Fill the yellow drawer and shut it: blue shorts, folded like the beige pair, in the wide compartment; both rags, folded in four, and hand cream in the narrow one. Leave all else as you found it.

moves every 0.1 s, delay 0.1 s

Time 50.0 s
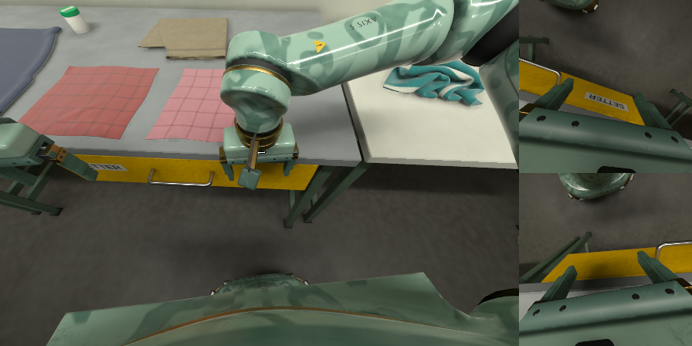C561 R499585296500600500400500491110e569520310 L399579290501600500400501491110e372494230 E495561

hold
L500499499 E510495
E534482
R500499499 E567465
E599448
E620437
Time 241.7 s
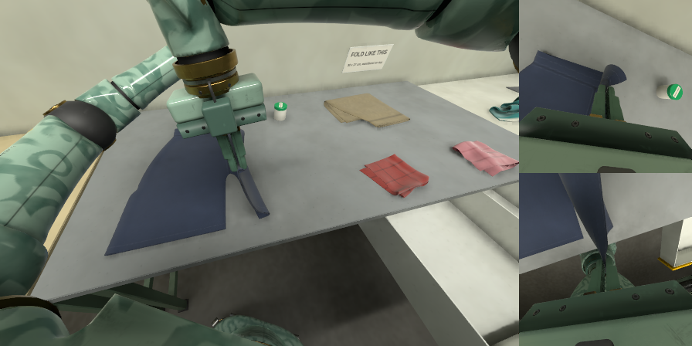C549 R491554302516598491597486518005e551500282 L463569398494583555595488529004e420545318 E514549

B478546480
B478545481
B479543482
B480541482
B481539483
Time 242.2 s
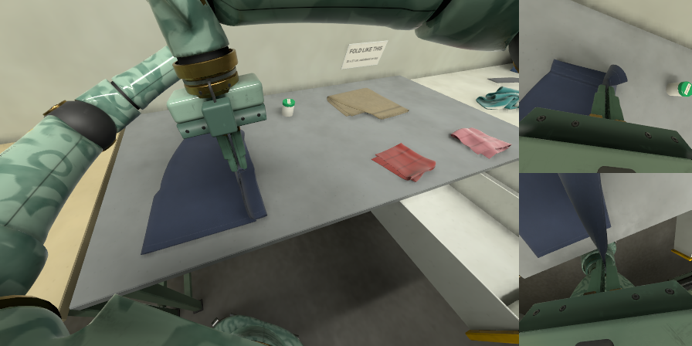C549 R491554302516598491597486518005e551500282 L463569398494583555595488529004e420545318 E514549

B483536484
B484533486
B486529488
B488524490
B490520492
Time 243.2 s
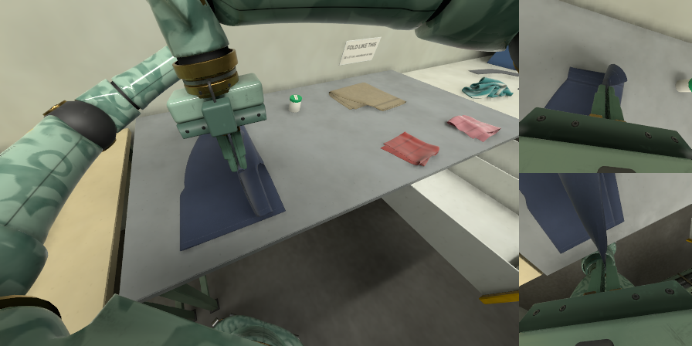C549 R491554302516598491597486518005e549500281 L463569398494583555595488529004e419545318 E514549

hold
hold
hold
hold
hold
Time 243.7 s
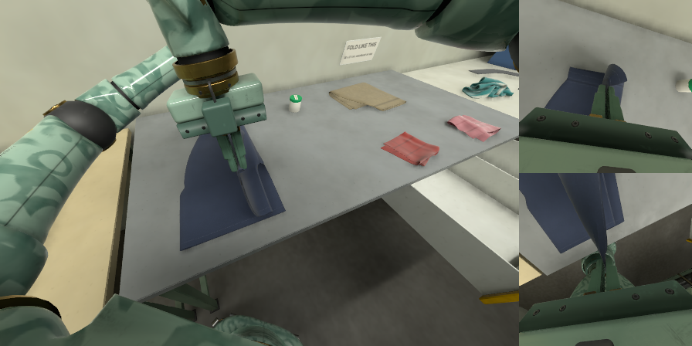C549 R491554302516598491597486518005e549500281 L463569398494583555595488529004e418545318 E514549

hold
hold
hold
hold
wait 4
Re501504502
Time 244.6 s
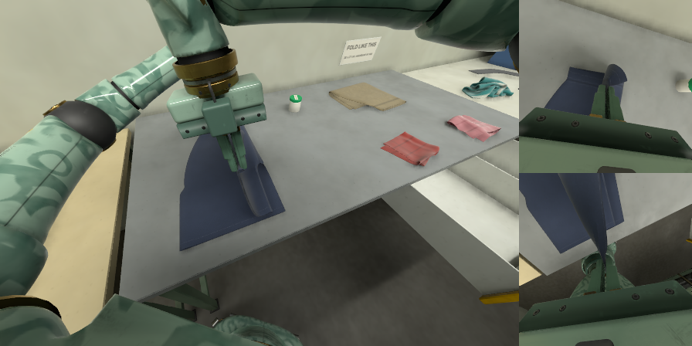C549 R491554302516598491597486518005e549500281 L463569398494583555595488529004e418545318 E514549

Re501509505
R500501500e502510505
R501508501501499499500e501510505 L499502499501499499500
R501516502502497499500e501512506 L498506499502497498500
R501520503502496499500 L497509500503496498500
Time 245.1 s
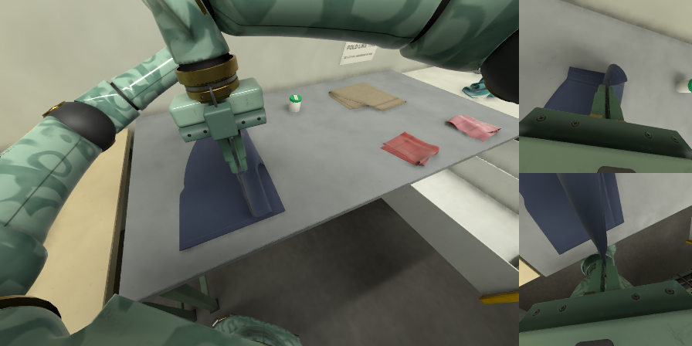C549 R491557302517598492597485520005e550504283 L463570398495583556595486530004e418545318 E514549

R501521503502497499500 L497509500503497498500
R501521503503497499500 L498508500503497497500
R500520503503496498500 L497508500503497497500
R494520500502497497500 L495509499503499496500
R487520496502498497500 L492509498504501495500
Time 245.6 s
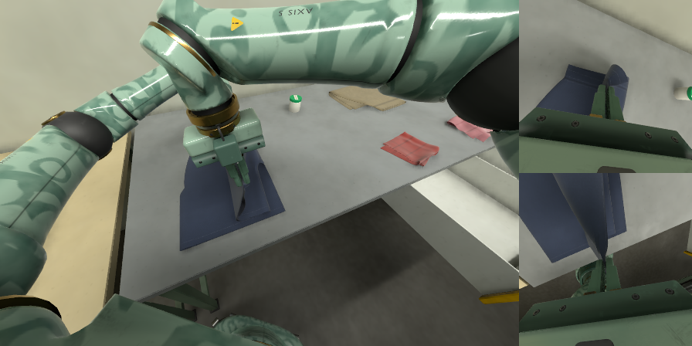C549 R491569304520598497595482526005e550510286 L462575399496580559592480534004e415549316 E514549

R483519494502498496500 L491509498504503495500
R482519494501498496500 L491509497504503495500
R482519494501499496500e476515499 L491509497504503494500
R484518493501502498500e485531504 L492509498503503494500
R490512495e493529505 L495505499502502497500
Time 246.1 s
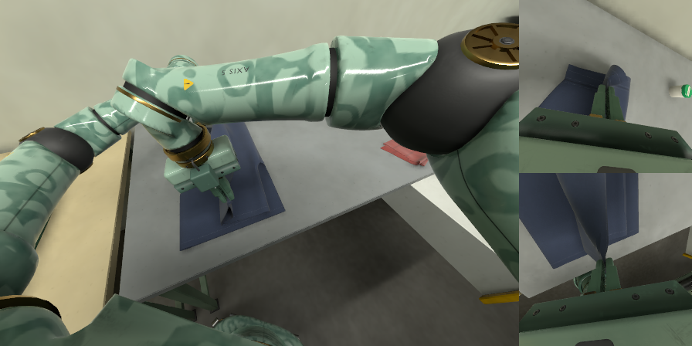C549 R482579302527596500593474528005e538516286 L457581397507576565590468528004e405554311 E514549

R497504498e498513502 L499501499
hold
hold
hold
hold
hold
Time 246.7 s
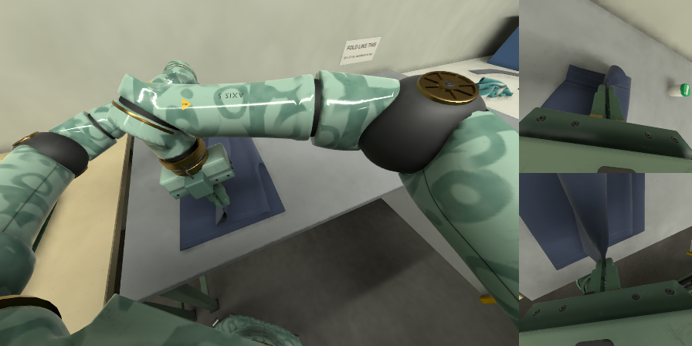C549 R480582301526596500593475526005e536524287 L456582397509575565590466527004e402555309 E514549

L501498500
hold
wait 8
R505489501500500501500 L502495500499499501500
R509479502 L505490500499499502500
R512476503499499502500 L507488500499499503500
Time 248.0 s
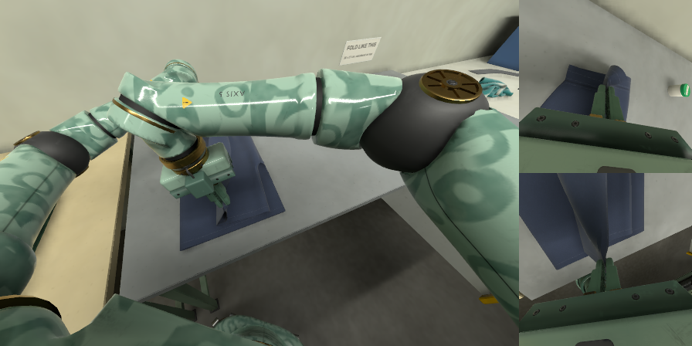C549 R481580301526597500593475526005e537523287 L457581398508576565590467527004e403555310 E514549

R511476503 L506489501498499503500
R511476503499499501500 L505490501498499503500
R511476503499500501500 L506489500499499503500
R511476503499500502500 L506489500499498503500
R511476503 L506489501498498503500
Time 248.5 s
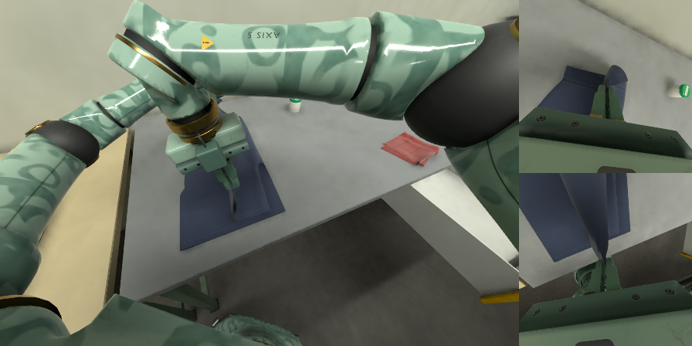C549 R487567303523597499594478528005e544514286 L460576398503578563592473530004e409551313 E514549

R513477504500499501500 L508490502498498502500
R515478504499500502500 L510490503499498502500
R516479505499500502500 L511490503499499503500
R516479505499500502500 L511489503498499503500
R516479505 L511490503498498503500
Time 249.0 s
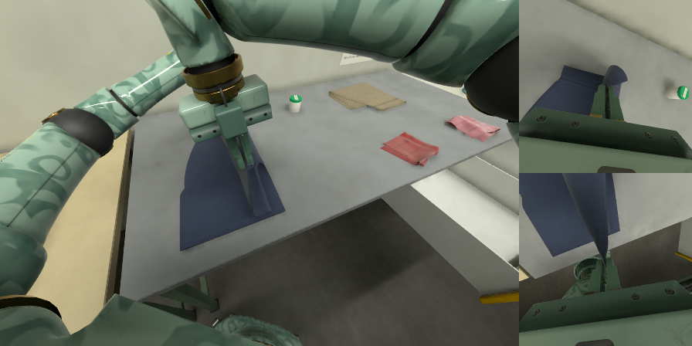C549 R494555306519598498594482529005e552507284 L464570400497580561592478533004e417547317 E514549

R517480505499500501500 L511490504499498503500
R521486507499500502500 L513492505499498502500
R526492510499499502500 L515494506499499502500
R528495511e523502499 L516495506499499502500
R524497509499499501500e520503499 L514495505
